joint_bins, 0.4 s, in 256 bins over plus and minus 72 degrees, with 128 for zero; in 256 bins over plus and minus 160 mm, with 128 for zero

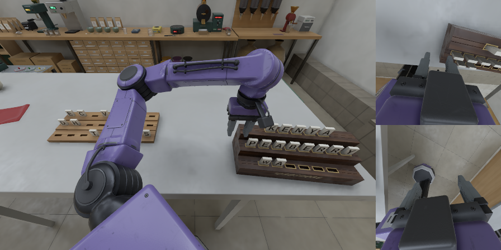R joints 166 51 29 62 8 -156 70, 431 -520 1386, 0 0 -100, -17 -99 0, 94. L joints 111 48 92 109 -26 -126 149, 445 159 1203, 1 -1 -100, 65 -76 1, 42. Torso joints 839. Base. Head 45 46. Camera 107 57 1556, 49 49 -72, 71 -71 0

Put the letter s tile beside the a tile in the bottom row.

128 128 128 128 128 128 128 255 123 161 128 147 123 125 117 113 128 128 128 128 128 128
